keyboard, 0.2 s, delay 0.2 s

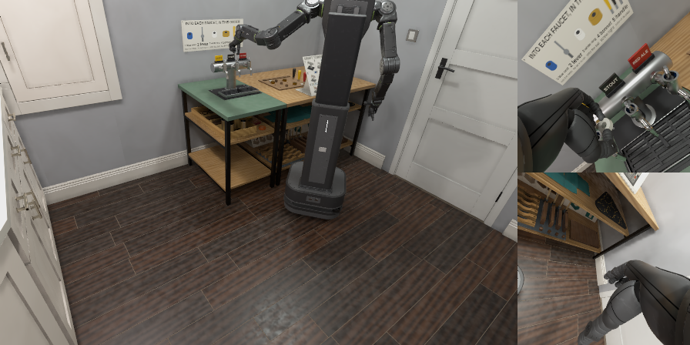R 841 794 1999, 16 98 -11, 11 9 99, 81, tips 13 -10 103, 18 89 104, 3 90 105, -11 90 102, -24 88 86. L -139 464 2222, -2 100 1, 59 2 -81, 8, tips 15 -24 90, 15 -53 92, 5 -37 57, -9 -35 50, -18 -34 46. Base. Camera 1515, 3 55 84, 100 -5 0

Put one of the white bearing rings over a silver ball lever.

L> a18 f8 s1 e2 x3
